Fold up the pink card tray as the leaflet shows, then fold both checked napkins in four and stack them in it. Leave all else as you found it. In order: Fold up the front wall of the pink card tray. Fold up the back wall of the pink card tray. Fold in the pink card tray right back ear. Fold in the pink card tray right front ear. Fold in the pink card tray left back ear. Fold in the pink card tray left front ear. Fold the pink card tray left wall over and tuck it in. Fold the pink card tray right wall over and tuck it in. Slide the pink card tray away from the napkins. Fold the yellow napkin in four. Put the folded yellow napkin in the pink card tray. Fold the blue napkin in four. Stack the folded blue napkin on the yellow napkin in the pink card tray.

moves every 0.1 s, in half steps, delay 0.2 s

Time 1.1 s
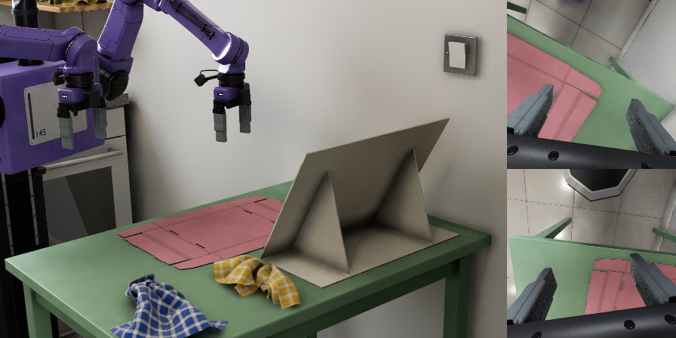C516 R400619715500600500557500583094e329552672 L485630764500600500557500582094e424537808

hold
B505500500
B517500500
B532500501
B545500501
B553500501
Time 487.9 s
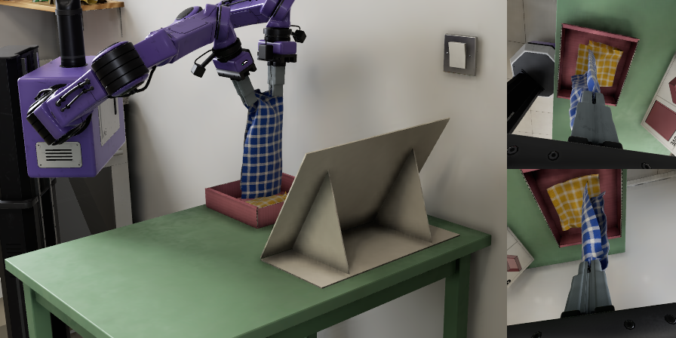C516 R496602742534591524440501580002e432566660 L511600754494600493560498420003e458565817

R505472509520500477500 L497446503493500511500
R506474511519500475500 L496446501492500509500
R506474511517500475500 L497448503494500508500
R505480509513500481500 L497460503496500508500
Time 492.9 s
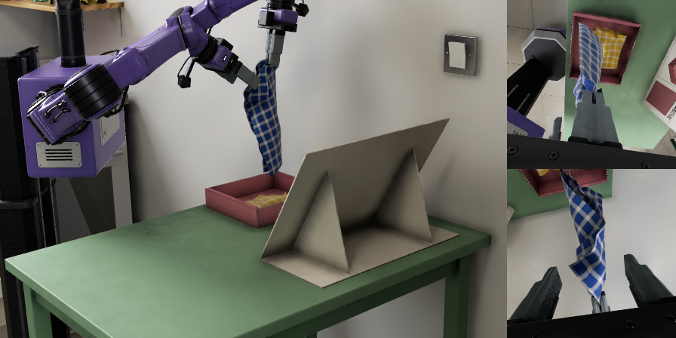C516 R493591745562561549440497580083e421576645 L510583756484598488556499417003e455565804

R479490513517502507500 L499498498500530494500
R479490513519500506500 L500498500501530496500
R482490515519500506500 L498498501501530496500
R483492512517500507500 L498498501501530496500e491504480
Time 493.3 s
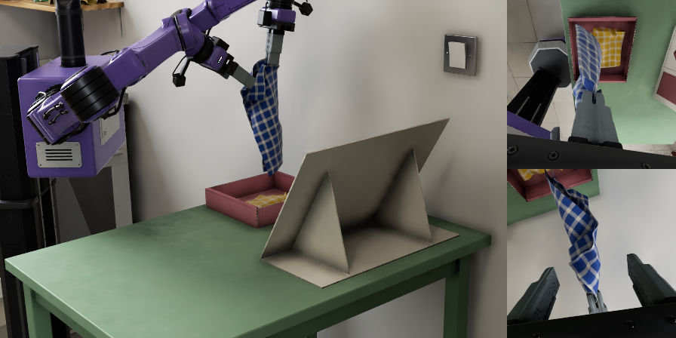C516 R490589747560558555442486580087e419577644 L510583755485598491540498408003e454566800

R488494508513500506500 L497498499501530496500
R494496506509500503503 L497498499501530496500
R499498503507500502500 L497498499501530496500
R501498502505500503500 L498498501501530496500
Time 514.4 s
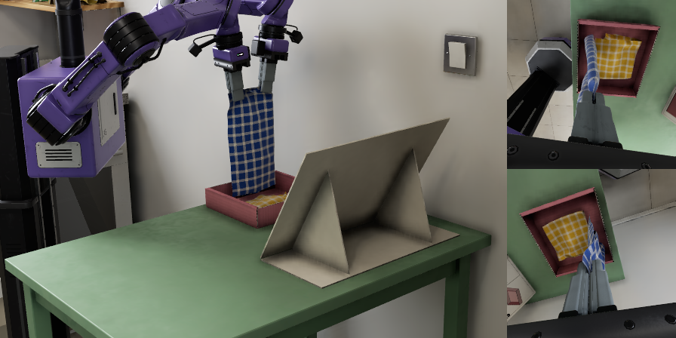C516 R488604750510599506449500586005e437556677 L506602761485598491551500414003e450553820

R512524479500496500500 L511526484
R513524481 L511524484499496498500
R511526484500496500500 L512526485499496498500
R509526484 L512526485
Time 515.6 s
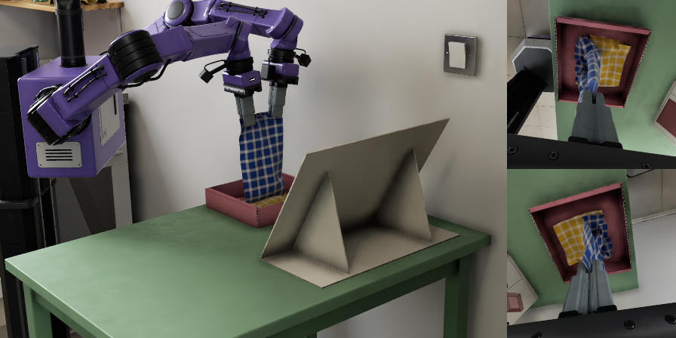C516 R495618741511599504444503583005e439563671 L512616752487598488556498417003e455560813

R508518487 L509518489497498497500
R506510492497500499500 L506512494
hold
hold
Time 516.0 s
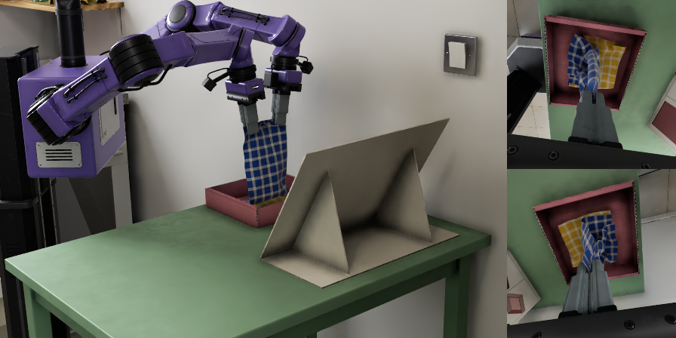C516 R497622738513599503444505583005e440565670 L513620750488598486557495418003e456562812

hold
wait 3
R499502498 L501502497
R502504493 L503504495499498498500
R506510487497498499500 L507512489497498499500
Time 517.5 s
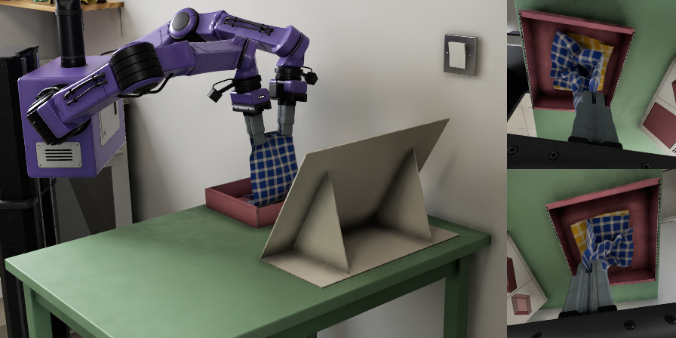C516 R501628732516599498442511581005e440569667 L517626744492598481558490419003e458568808

R513524477497498497500 L516524478496498495500
R513524477497498497500 L516526478496498495500
R513524477495498497500 L514524479
R513524477495500497500 L515524480497498497500
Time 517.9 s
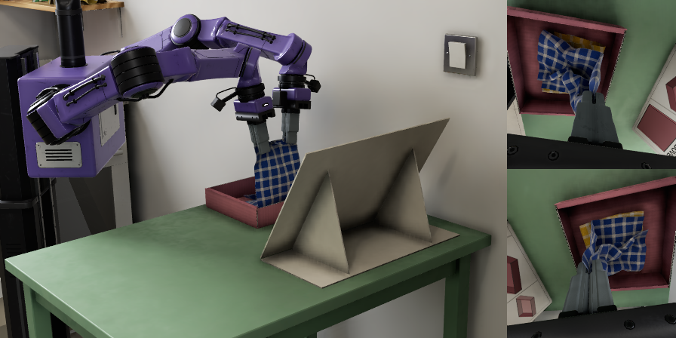C516 R504633727518598496442514580005e440571665 L520631739494598479559486420003e459572804

R512522479497500497500 L515522480497500497500
R509516484 L512518485497500497500
R505510490497498499500 L508512491
R503506495
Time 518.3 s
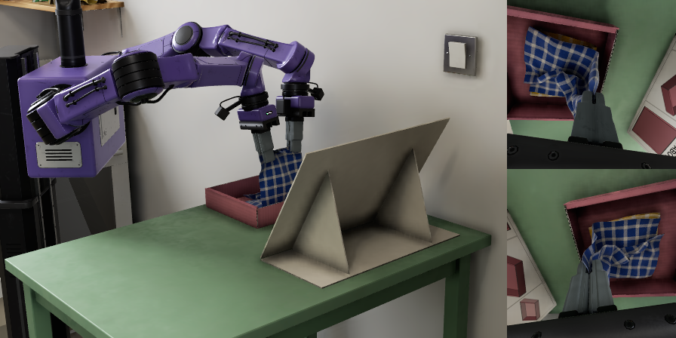C516 R506637724519598494442517579005e440573664 L522635736495597477559484421003e460577801

L502502499499498498500
hold
hold
hold
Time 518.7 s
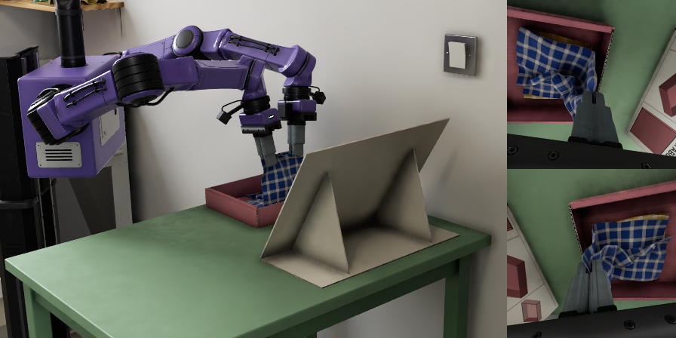C516 R507638723520598493441518579005e441573664 L523636735496597476559483421003e460577801

R497496503502500499500 L499496504
R494492508 L496492508500502500500
R489482516503502501500e501498502 L492482515503502501500
R483474525503504503500 L487474523505504503500
R478468530506504504500 L483468531505504503500
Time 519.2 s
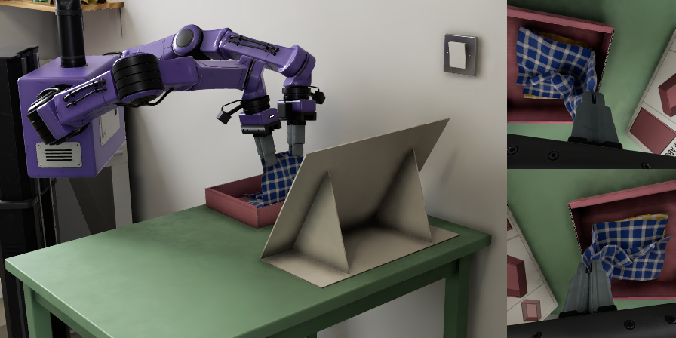C516 R507637723520598494441517579005e441573664 L522635735496597476559483421003e460576802

R478466535506504504500 L480464534506504504500
R476464535505504503500 L480464534506504504500
R476464535503506503500 L480464534505504503500
R477462533503506503500 L479464532505506503500
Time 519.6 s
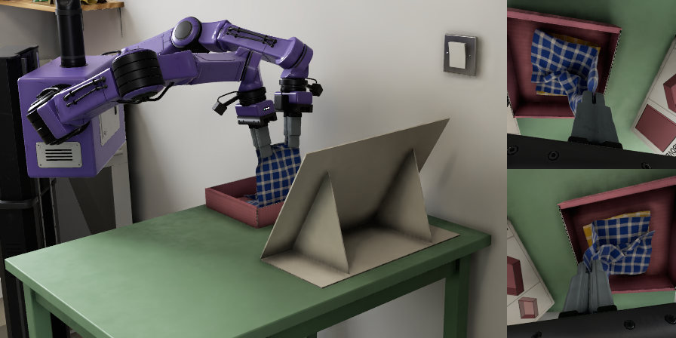C516 R503632729518598496443514581005e440570667 L520630740494598479557486419003e459570806

R477462533503506503500 L479462532505506503500
R477464533505506503500 L481464532505506503500
R478468530505506503500 L482466529505506503500
R485476524e499490509 L486476521
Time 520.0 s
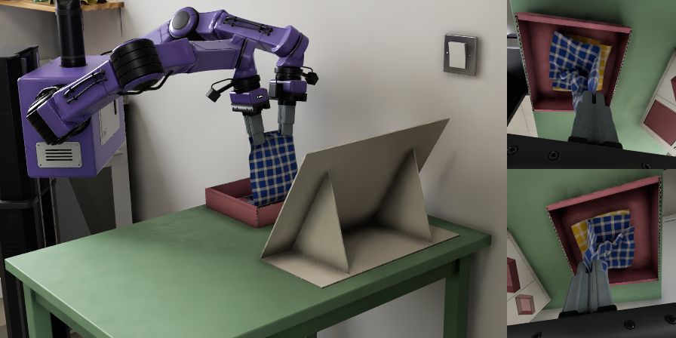C516 R499626735516599497446511583005e440565670 L516624746491598482555489417003e457564811

R490484514e500496506 L492484513
R494492508e501500502 L496492508
hold
hold
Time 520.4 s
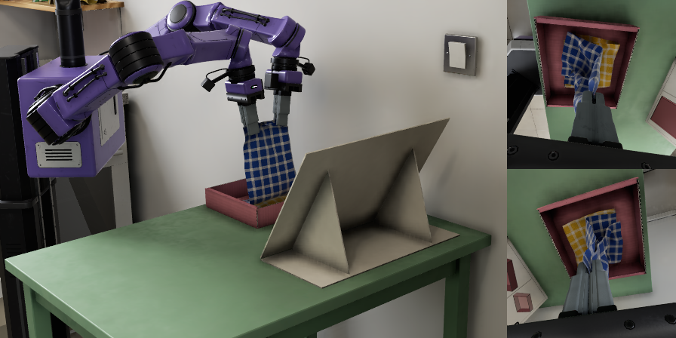C516 R497622739515599499447509585005e439564671 L514620749490598483553491416003e456562813

hold
hold
R499496498 L500496500
R499486498e500486500 L500486500e500484500
R500468500500502500500e500468500 L500470500e500466500
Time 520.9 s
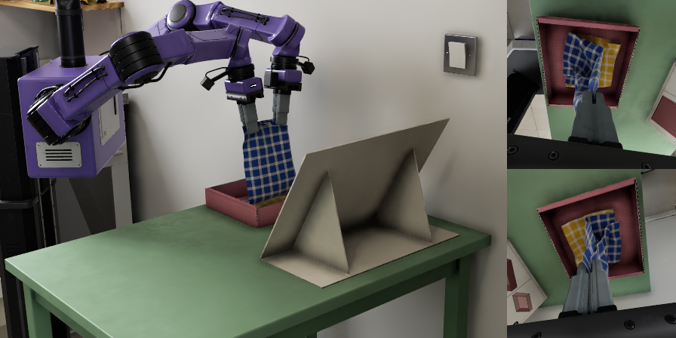C516 R497621739515599499447509585005e440564671 L514619749490598484553492416003e456562813

R500450500e500452500 L499452503e498450501
R498438501e496444501 L499438503e497446499
R498438501e496444501 L499436503e497448499
R500444500e498448501 L500444500e499450498
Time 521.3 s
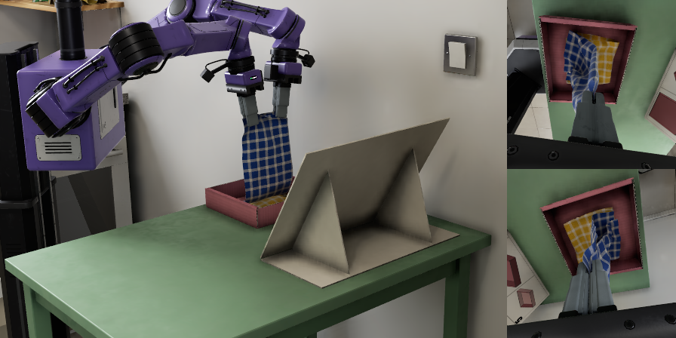C516 R497614739515599499448509585005e439557671 L514612749490598484553491416003e455555813

R499448498e500450500 L500450500e500450500
R499452498e499450498 L500452500e500450500
R500450500e499450498 L500452500e500450500
R500454500e502452499 L500454500e500450500
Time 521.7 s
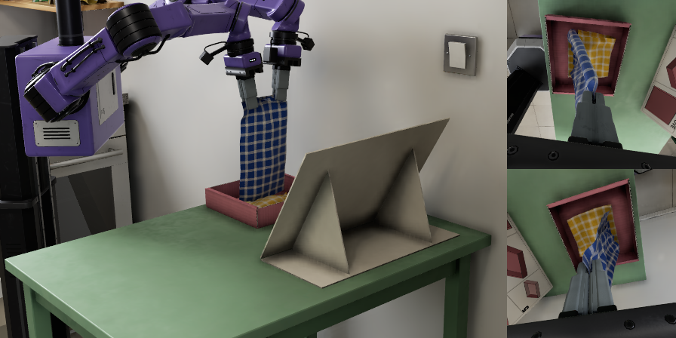C516 R497604739515599499448509585005e439547671 L514602749490598484553492416003e455546813

R498464501e503458497 L500464500e503452501
Re501474497
R500494500
hold
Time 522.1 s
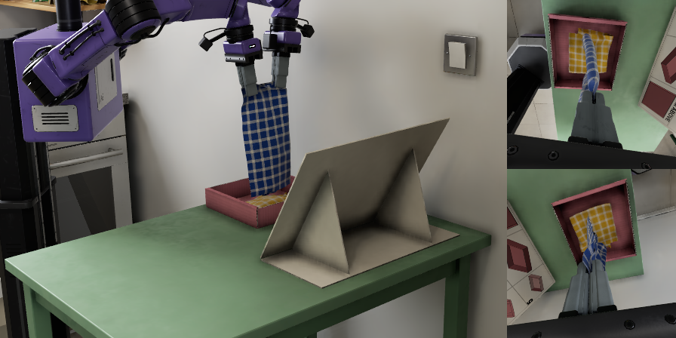C516 R496598739515599499448509585005e440540671 L513596749490598484553492416003e456538813

hold
hold
hold
hold
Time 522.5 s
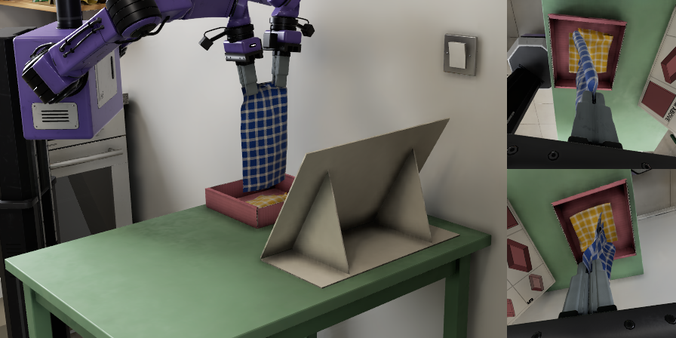C516 R497598739515599499448509585005e440540671 L514596749490598484553492416003e456538813

hold
hold
L501500502
R499498503500498500500 L500500506 B500500499
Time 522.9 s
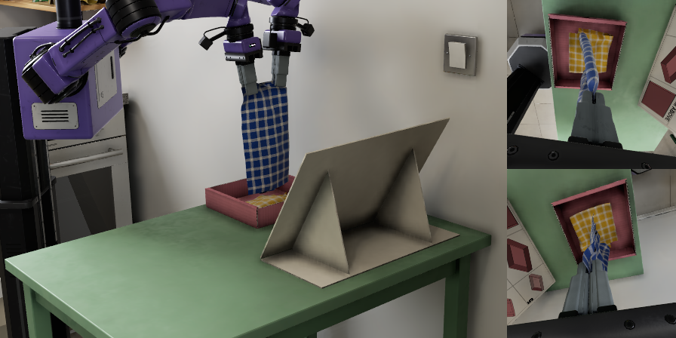C516 R497598739515599499448509585005e440540671 L514596749490598484553492416003e456538813

R500498506 L501500508 B500500496
R501498508500498500500 L501498510 B500500491
R501498510500498500500 L502500512500498500500 B500500486
R502498512500496500500 L503500514500496500500 B500500483
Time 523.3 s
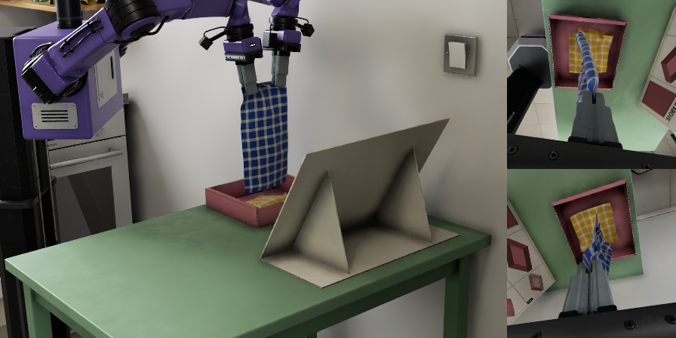C516 R496598738515599498448509585005e439540671 L513596749490598484552491415003e456537813

R504498518500496500500 L503500520500494500500 B500500481
R506500525500494500500 L504500530500494500500 B500500480
R506500532500492500500 L506500538500494500500 B500500479
R508500537500492500500 L508500542500492500500 B500500479
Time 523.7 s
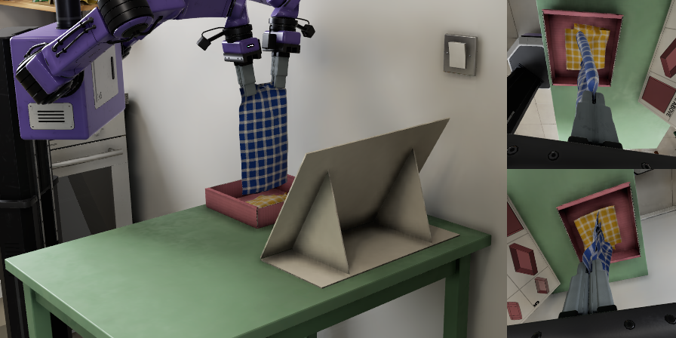C516 R496598734514599498451509587005e435540670 L513596744489598484550491414003e458536812

R509498539502492499500 L506500542502492499500 B500500480
R509498539502492499500e518506523 L506500544502490499500 B500500481
R508498537502490499500 L506498542500490500500 B500500483
R508498535500490500500 L507498540500492500500 B500500487
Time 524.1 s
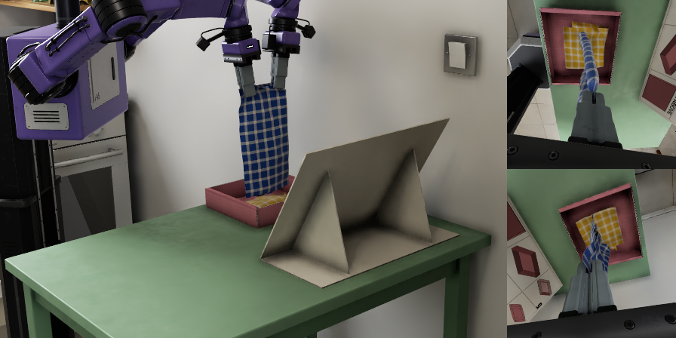C516 R495598733514599498452509587005e432540671 L513596743489598484549492413003e461534812

R509498533500492500500 L506500538500494500500 B500500491
R508498529499494498500 L507500534500494500500 B500500494
R506500523499496498500 L505500528500494500500
R502500518500496500500 L503500520
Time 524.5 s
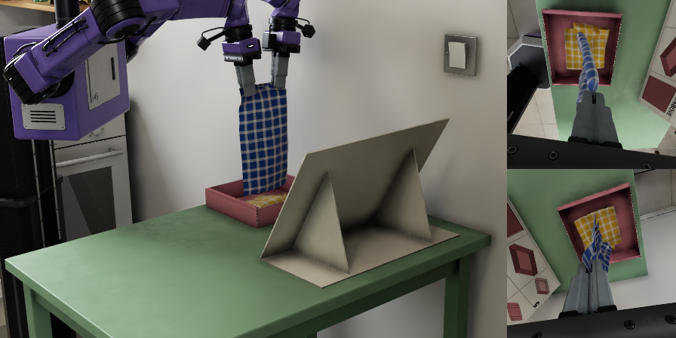C516 R496598735514599498450509586005e432540674 L513596746489598484550491414003e461532815

R502498512500496500500 L501500516501496497500
R501498508 L502500512
hold
L501500502500500500500
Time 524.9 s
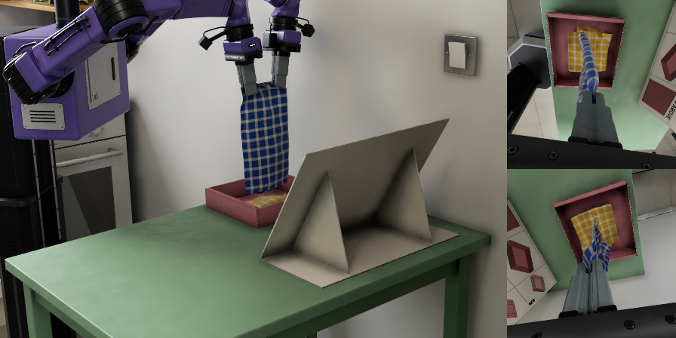C516 R497598738515599499448509585005e433540676 L513596749490598484552491415003e461530817

hold
hold
R500500500 L500500500
hold
hold
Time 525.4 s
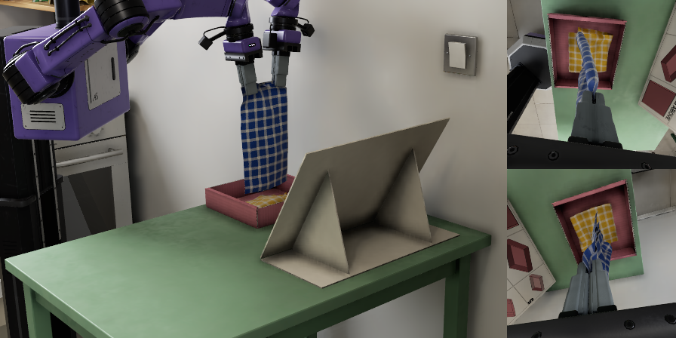C516 R497598738515599499448509585005e433540676 L513596749490598483552491415003e461531818

hold
hold
hold
hold
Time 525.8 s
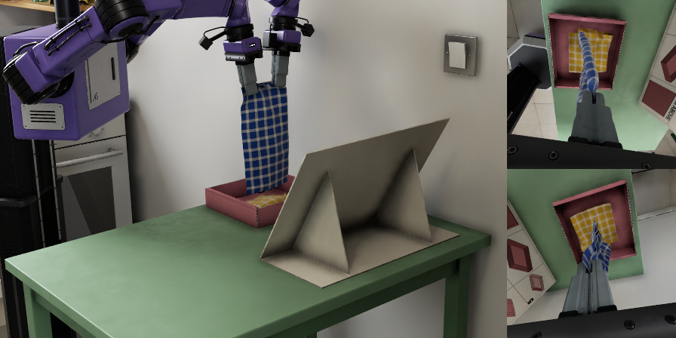C516 R497598738515599499448509585005e433540676 L513596749490598484552491415003e461530818

hold
hold
R501498497 L501500497
R504500494 L504500494
R508500487500502500500 L510500486499502498500
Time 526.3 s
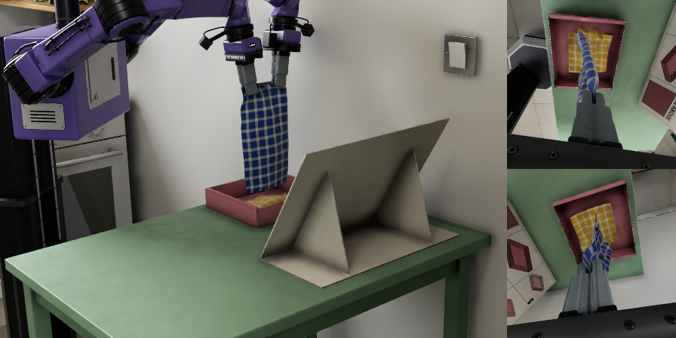C516 R497598738515599499448509585005e433540676 L513596749490598484552491415003e461531818

R515502480497504499500 L516502478497504499500
R519500475 L520502472497504499500
R520500472497504499500 L522502470497504499500
R520500472497504499500 L523500469497504499500
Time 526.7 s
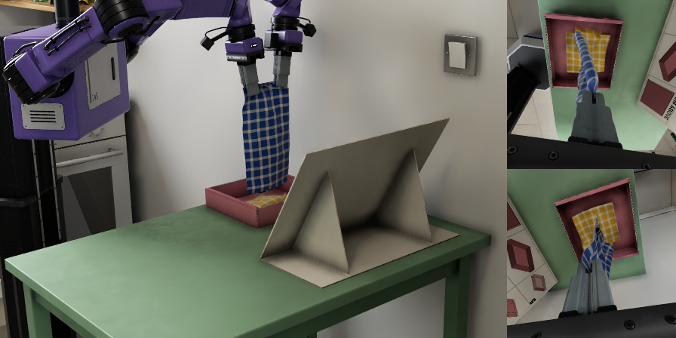C516 R498598736515599498449510586005e433541676 L515596746490598483551491415003e462533814

R520502472497504499500 L523502469497504499500
R520500472497504497500 L524502471497504497500
R520500472 L522502472497504497500
R521500474497504499500 L522502470497504497500
